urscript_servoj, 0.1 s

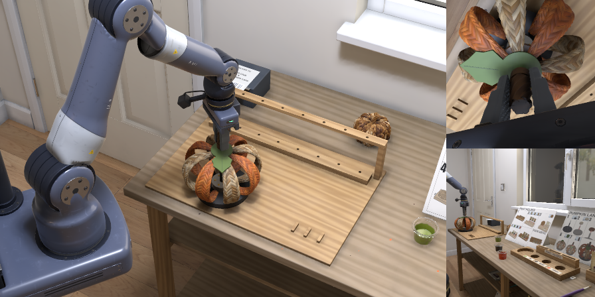R joints -16 36 96 0 48 -164, 468 114 917, 1 0 -100, 1 100 0, 24. Torso joints 521. Base. Camera -55 -1100 2115, 29 67 -68, 91 -41 -2
servoj([-0.2738, 0.6352, 1.6684, -0.0039, 0.8326, -2.8545])
rq_move(200)
set_torso([0.521])
set_base([0.000, 0.000, 0.0000])

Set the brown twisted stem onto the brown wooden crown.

servoj([-0.2733, 0.6458, 1.6733, -0.0042, 0.8167, -2.8546])
rq_move(221)
set_base([0.000, 0.000, 0.0005])
